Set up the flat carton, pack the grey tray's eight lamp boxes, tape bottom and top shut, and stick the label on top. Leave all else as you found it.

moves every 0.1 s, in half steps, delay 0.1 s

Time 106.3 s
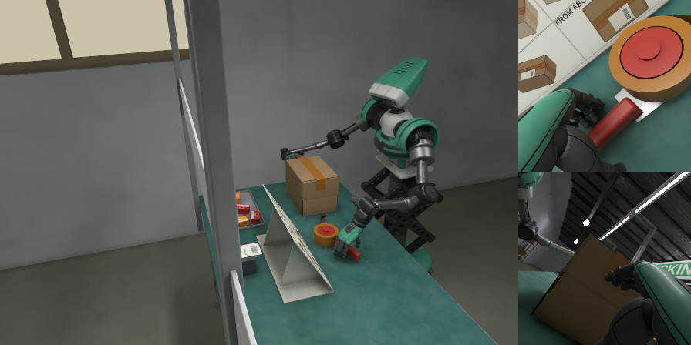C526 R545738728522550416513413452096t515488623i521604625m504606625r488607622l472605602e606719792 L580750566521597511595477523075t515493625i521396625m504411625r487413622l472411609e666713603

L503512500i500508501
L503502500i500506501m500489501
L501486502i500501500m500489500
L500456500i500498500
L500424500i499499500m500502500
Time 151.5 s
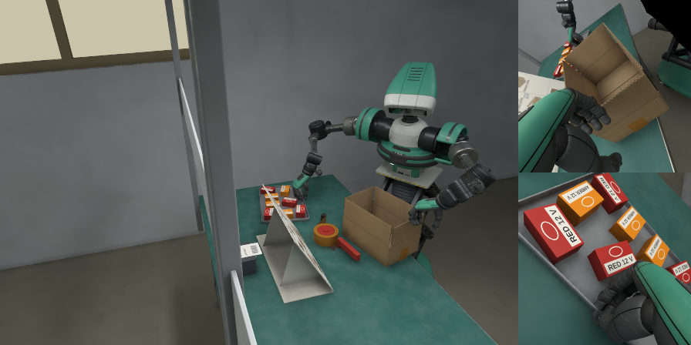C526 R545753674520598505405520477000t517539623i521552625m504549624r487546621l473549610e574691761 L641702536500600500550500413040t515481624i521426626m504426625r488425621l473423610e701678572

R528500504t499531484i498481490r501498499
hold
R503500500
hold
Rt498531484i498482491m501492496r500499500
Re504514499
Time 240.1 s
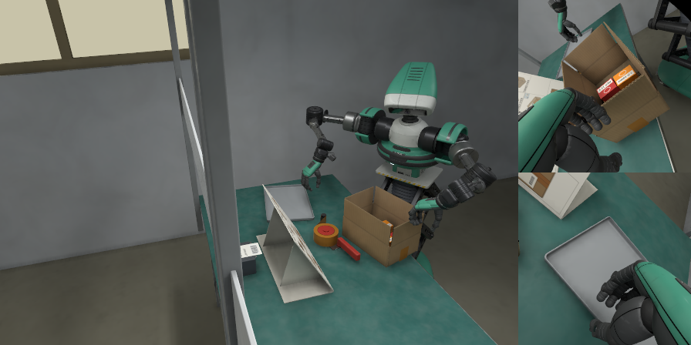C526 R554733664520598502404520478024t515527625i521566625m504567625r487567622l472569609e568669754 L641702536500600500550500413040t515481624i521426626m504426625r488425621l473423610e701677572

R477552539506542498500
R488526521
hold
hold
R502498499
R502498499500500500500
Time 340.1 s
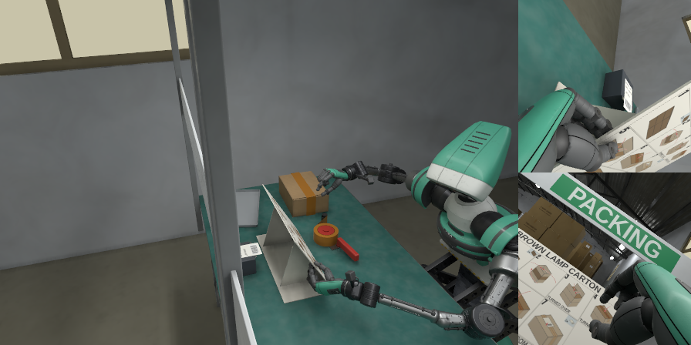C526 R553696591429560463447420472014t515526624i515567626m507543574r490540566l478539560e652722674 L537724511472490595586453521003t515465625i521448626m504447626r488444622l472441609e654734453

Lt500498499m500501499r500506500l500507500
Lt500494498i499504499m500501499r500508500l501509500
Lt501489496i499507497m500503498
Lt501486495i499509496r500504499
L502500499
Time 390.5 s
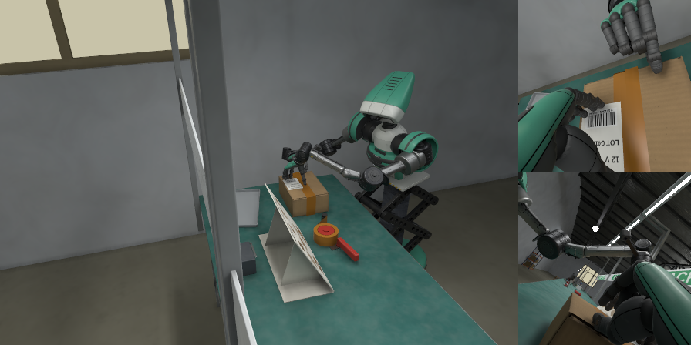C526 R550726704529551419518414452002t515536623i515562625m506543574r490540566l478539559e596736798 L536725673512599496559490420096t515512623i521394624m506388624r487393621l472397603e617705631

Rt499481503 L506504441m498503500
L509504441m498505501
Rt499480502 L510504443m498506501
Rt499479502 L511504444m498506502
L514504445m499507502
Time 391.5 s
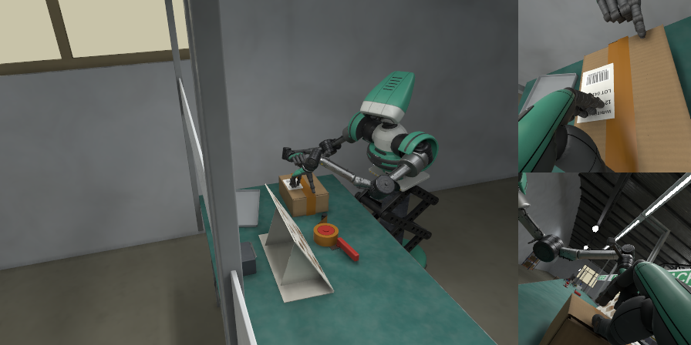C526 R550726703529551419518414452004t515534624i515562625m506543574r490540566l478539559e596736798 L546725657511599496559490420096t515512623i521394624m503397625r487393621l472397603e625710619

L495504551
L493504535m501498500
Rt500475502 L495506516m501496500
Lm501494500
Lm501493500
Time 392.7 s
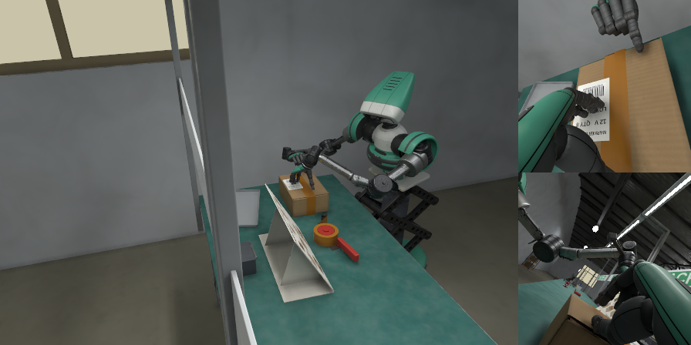C526 R550726703529551419518414452005t515533624i515562625m506543574r490540566l478539559e596736798 L545725663511599496559490420096t515512623i521394624m505392625r487393621l472397603e623710621

hold
Rt500472501
Lm500499500
Rt499472501 Lm499499500
Rt499472502 Lm499500500
Rt499472502
Lm499501500
Rt500471502
Lm499501500
Lm499502500
hold
hold
Lm500503501
hold
hold
hold
Lm500504501
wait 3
Lm499504502
hold
R497506502t500467501i500505500 L500494497m499505501
R498474504t501460500i500511500 L503456488
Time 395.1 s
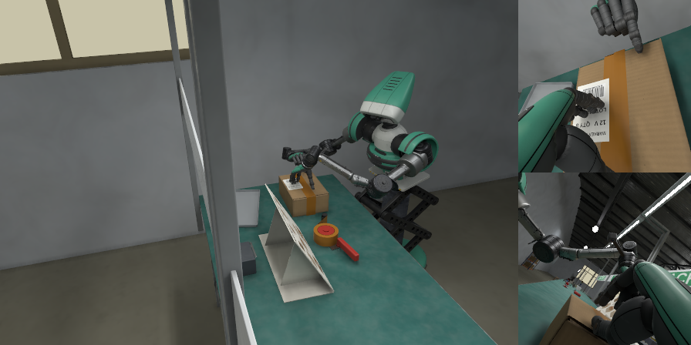C526 R550725703529551419518414453006t515532624i515562625m506543574r490540566l478539559e596736798 L545725664511599496559490420096t515512623i521394624m504393626r487393621l472397603e623710621

R501438512t501453497i500515500e490476517 L509414476m500502500
R509420528t501455492i499517500e495470526 L524400455m501498499
R516416543t501471492i500513500e504482522 L541412435m501497499
R521416549t500511501i500507500e509492518 L549422422
R522420551t500523505e511498512 L548424417m500498500e530460453
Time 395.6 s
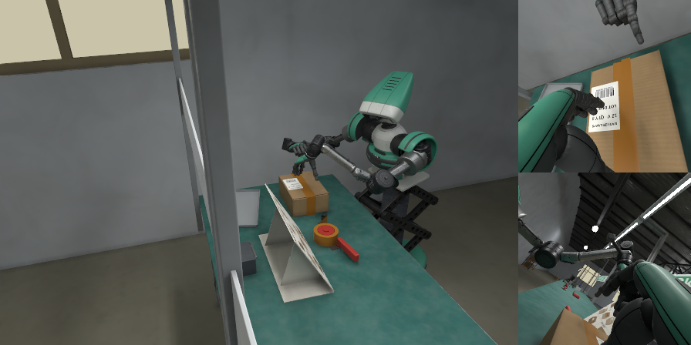C526 R552708710529551419518414452069t517479619i515583625m506544574r490540566l478539559e595732803 L551705653512599495559489420096t515512623i521394624m504395625r487393621l472397603e625700615

R521422552t499524505e508492514 L545426417e538442447
R518428549t499515501e504492509 L541430425e540442453
R513456530e501496504 L528458454502500499500
R506484511 L511486484
hold
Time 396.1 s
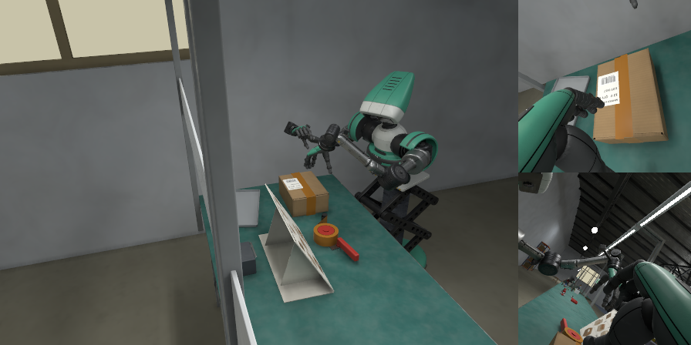C526 R556692720529551419518414452041t515508624i515584625m506544574r490540566l478539559e597730805 L561690636512599496559489420096t515512623i521394624m504393625r487393621l472397603e632690606

Rt500501500
hold
hold
R503500500
R503500500
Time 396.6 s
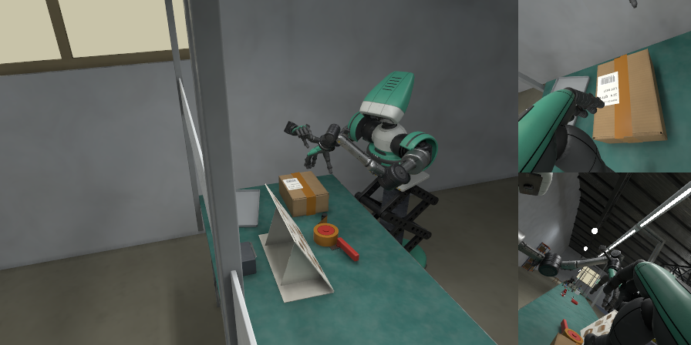C526 R556692720530551419518414452039t515509624i515584625m506544574r490540566l478539559e596731805 L561690636512599496559489420096t515512623i521394624m504393625r487393621l472397603e632690606

hold
R501498502
hold
hold
hold
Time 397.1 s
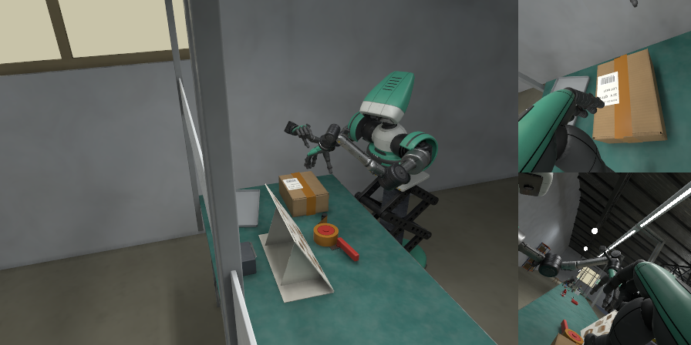C526 R557692720530551419518414452039t515509624i515584625m506544574r490540566l478539559e597731805 L561690636512599496559489420096t515512623i521394624m504393625r487393621l472397603e632690606

hold
hold
hold
hold
hold
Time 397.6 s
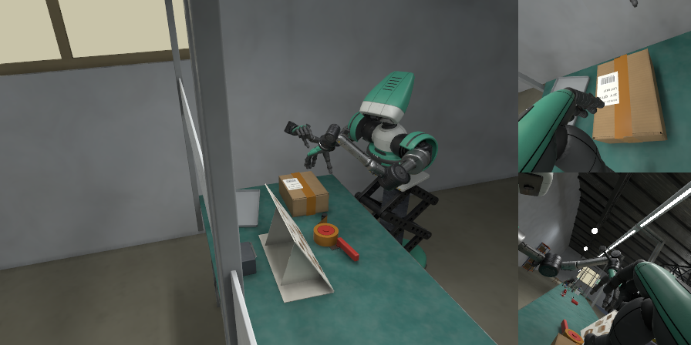C526 R557692720530551419518414452039t515509624i515584625m506544574r490540566l478539559e597731805 L561691636512599496559489420096t515512623i521394624m504393625r487393621l472397603e632690606

hold
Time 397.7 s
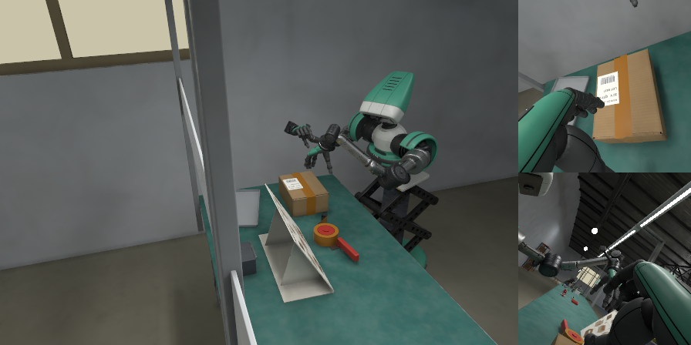C526 R557692720530551419518414452039t515509624i515584625m506544574r490540566l478539559e597731805 L561691636512599496559489420096t515512623i521394624m504393625r487393621l472397603e632690606

hold
hold
hold
hold
hold
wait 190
done
